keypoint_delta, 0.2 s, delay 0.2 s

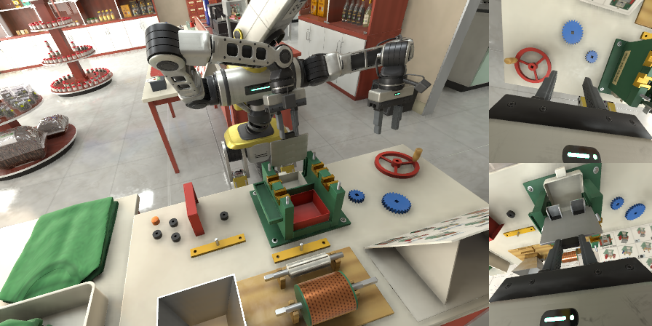R 90 395 608, 9 94 -33, 97 0 26, 32. L 393 428 639, 5 98 -20, -97 0 -25, 50. Base. Camera 661, -7 63 77, 99 11 0

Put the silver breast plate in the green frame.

R500542501511501502491501496 L500500500500500500500500500 B500500500
